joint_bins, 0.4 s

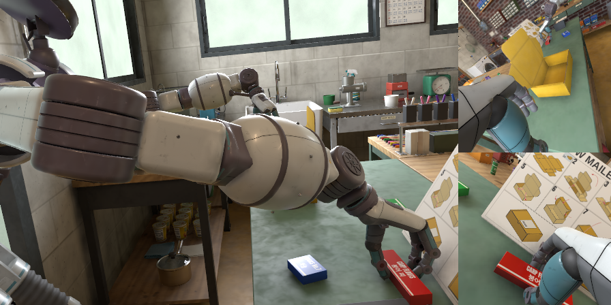R joints 121 64 -113 93 52 -42 62, 828 -462 843, 7 0 -100, 98 -19 7, 35, tips 21 28 153, 30 83 154, 6 84 154. L joints 96 53 -54 67 108 -80 -63, 831 421 968, 3 -9 -100, -33 94 -9, 60, tips 22 -18 153, 30 -98 155, 6 -98 154. Torso joints 417. Base. Camera 388 -1119 1280, 17 96 -23, 98 -20 -9

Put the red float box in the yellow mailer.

150 133 132 140 146 107 114 44 128 128 128 128 128 128 128 128 128 129 128 128 128 128 128 128 128 128 128 128 128 128 128 128 128 128 126 128 128 128
